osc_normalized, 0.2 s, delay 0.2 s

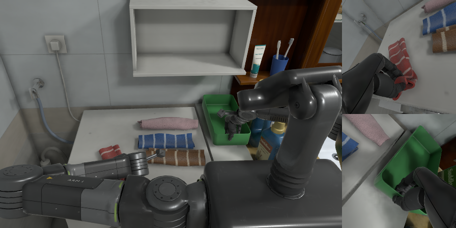R 556 -84 52, -13 -1 -99, 99 9 -13, 0, tips 15 38 124, 21 52 126, 4 51 125, -12 49 122, -28 49 109. L 356 356 40, 12 6 -99, -85 -52 -13, 2, tips 14 -36 124, 21 -54 126, 4 -54 126, -13 -48 122, -28 -49 109. Base. Camera -301 249 786, 81 -7 -58, -6 -100 3

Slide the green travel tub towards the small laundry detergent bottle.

[0.002, 0.001, -0.001, 0.000, 0.000, 0.000, 1.00, 0.000, 0.000, 0.000, 0.000, 0.000, 0.000, 0.000, 0.000, 0.000, 0.000, 0.000, 0.000, 0.000, 0.000, 0.000, -0.015, -0.144, 0.000, -0.024, 0.033, 0.132, 1.00, 0.000, 0.000, 0.000, 0.000, 0.000, 0.000, 0.000, 0.000, 0.000, 0.000, 0.000, 0.000, 0.000, 0.000, 0.000, 0.000, 0.000, 0.000]
